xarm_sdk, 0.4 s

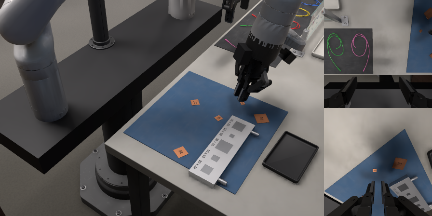R 495 -83 55, -14 -18 -97, 79 -61 0, 14. L 373 103 145, 0 0 -100, 0 -100 0, 85. Camera 711 -723 604, -42 59 -69, 82 58 0
right.set_servo_cartesian([495.4, -83.4, 55.5, 179.8, 13.2, 52.5])
right.set_gripper_position(142)
left.set_servo_cartesian([373.0, 102.6, 144.7, -179.9, 0.0, 0.1])
left.set_gripper_position(850)

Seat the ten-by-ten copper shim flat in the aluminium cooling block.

right.set_servo_cartesian([492.7, -70.5, 41.3, 180.2, 15.1, 47.9])
left.set_servo_cartesian([373.0, 102.8, 144.7, -180.0, 0.0, 0.1])
